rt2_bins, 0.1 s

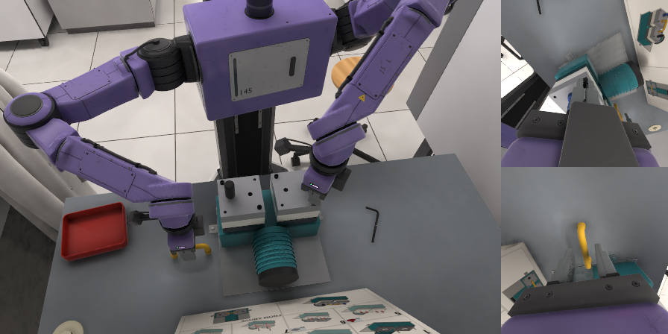R 428 -291 59, 0 0 -100, -99 17 0, 39. L 452 0 172, 0 0 -100, 65 -76 0, 8. Base. Camera 770 -243 807, -56 17 -81, 30 95 -1

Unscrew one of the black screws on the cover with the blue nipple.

0 128 128 128 128 128 128 148 128 128 128 128 128 151 255 128 128 128
